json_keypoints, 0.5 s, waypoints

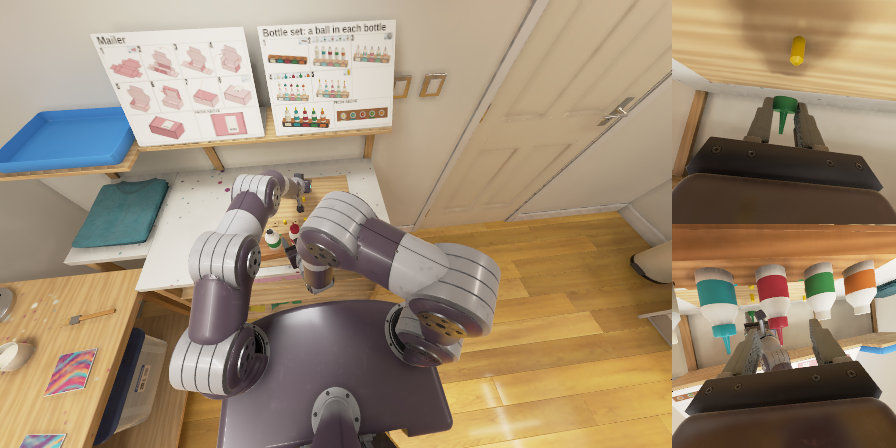R 393 74 159, 83 30 -47, -34 94 -1, 68. L 706 43 80, 73 -16 -66, 21 98 0, 32. Base. Camera 13 -9 806, 54 -7 -84, -13 -99 0
{"right": {"points": [293.4, 39.0, 216.4, 407.8, 33.0, 159.8, 377.9, 115.9, 159.1]}, "left": {"points": [618.0, 62.5, 159.6, 711.3, 68.2, 80.0, 700.2, 17.8, 80.1]}, "base": [0.0, 0.0, 0.000]}

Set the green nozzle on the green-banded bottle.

{"right": {"points": [296.5, 101.6, 166.2, 411.0, 103.3, 109.4, 375.3, 184.0, 108.4]}, "left": {"points": [527.0, 136.5, 229.7, 609.9, 148.0, 141.2, 605.1, 106.2, 141.3]}, "base": [-0.1, -0.1, 0.000]}
